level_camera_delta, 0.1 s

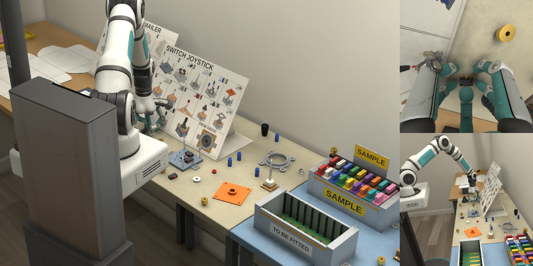R -195 1218 2033, 0 100 0, -97 0 -24, 40, tips 0 -35 147, 33 -10 147, 17 23 146, 12 -17 93, -27 -9 146. Base. Camera 2034, 0 52 86, 100 0 0

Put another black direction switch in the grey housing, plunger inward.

R500500500500500500497t500500500i500500500m495494500r500500500l508503500
